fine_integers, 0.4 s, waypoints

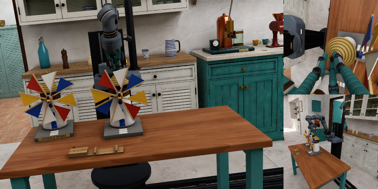R 445 49 327, -41 6 -91, 60 77 -22, 21. Base. Camera 2079 52 583, -97 7 -24, 9 99 -9
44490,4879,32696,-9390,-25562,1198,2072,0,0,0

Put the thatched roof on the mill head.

44415,4897,31135,-9397,-25562,1205,1495,0,12,0
